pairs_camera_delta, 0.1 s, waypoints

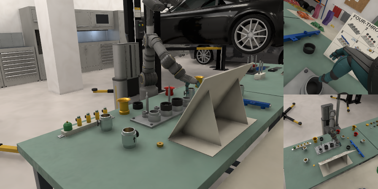R 280 -9 1175, 29 85 43, 76 7 -64, 67, tips 13 0 105, 18 79 106, 3 80 106. Base. Camera 419, -4 -96 -28

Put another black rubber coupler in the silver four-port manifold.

position x=+88 y=+0 z=+27 rotation rx=-7.7 ry=-5.3 rz=+8.6 thumb thumb_x=+0 thumb_y=+0 thumb_z=+0 index index_x=+0 index_y=+0 index_z=+0 middle middle_x=+0 middle_y=+0 middle_z=+0 | base forward=+1 left=+0 turn_left=+0.0
